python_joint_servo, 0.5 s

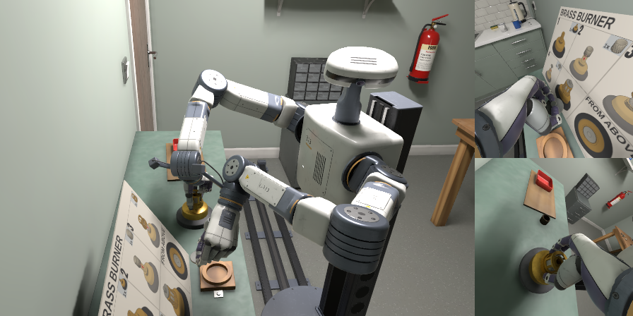R joints 111 11 -117 88 -62 106 9, 480 -101 69, 0 -1 -100, -52 -85 1, 43, tips 16 17 124, 24 75 125, 5 76 125, -10 41 57, -22 41 52. L joints 110 44 -103 121 63 -104 155, 542 218 138, 42 -12 -90, -27 -96 0, 3, tips 18 -33 106, 18 -58 108, 6 -45 63, -10 -43 56, -22 -42 51. Torso joints 617. Base. Camera 687 856 772, -29 -82 -49, -95 31 5
right.servo_j([1.937, 0.198, -2.047, 1.534, -1.076, 1.855, 0.151])
right.gripper.move(0.043)
right.move_thumb(0.016, 0.017, 0.124)
right.move_index(0.024, 0.075, 0.125)
right.move_middle(0.005, 0.076, 0.125)
right.move_ring(-0.010, 0.041, 0.057)
right.move_little(-0.022, 0.041, 0.052)
left.servo_j([1.916, 0.766, -1.804, 2.112, 1.107, -1.821, 2.708])
left.gripper.move(0.003)
left.move_thumb(0.018, -0.033, 0.106)
left.move_index(0.018, -0.058, 0.108)
left.move_middle(0.006, -0.045, 0.063)
left.move_ring(-0.010, -0.043, 0.056)
left.move_little(-0.022, -0.042, 0.051)
torso.move(0.617)
base.move(0.000, 0.000, 0.000)

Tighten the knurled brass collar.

right.servo_j([1.901, 0.346, -2.076, 1.398, -0.651, 1.652, 0.923])
right.gripper.move(0.028)
right.move_thumb(0.019, 0.062, 0.106)
right.move_index(0.021, 0.051, 0.118)
right.move_middle(0.006, 0.052, 0.116)
right.move_ring(-0.010, 0.042, 0.056)
right.move_little(-0.021, 0.041, 0.052)
left.servo_j([1.917, 0.767, -1.804, 2.113, 1.108, -1.821, 2.707])
left.gripper.move(0.000)
left.move_thumb(0.018, -0.037, 0.105)
left.move_index(0.019, -0.053, 0.105)
left.move_ring(-0.010, -0.042, 0.056)
left.move_little(-0.021, -0.041, 0.052)
